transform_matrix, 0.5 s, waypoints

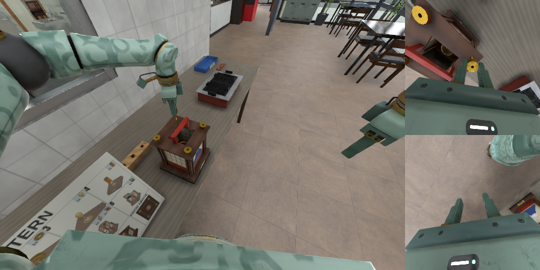R 352 -366 1131, 1 -1 -100, -50 86 -1, 46. L 548 158 1060, 0 0 -100, 98 20 0, 25. Base. Camera 127 6 1416, 64 5 -77, 8 -100 0
right matrix: -0.865 -0.502 0.006 0.352 -0.502 0.865 -0.008 -0.366 -0.001 -0.010 -1.000 1.131; gripper: 0.046
left matrix: -0.195 0.981 0.001 0.548 0.981 0.195 0.002 0.158 0.001 0.001 -1.000 1.060; gripper: 0.025
base: 0.000 0.000 0.000

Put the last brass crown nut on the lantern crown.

right matrix: -0.865 -0.502 0.007 0.352 -0.502 0.865 -0.008 -0.366 -0.002 -0.010 -1.000 1.131
left matrix: -0.204 0.979 -0.009 0.548 0.979 0.204 0.010 0.158 0.011 -0.007 -1.000 1.049; gripper: 0.019
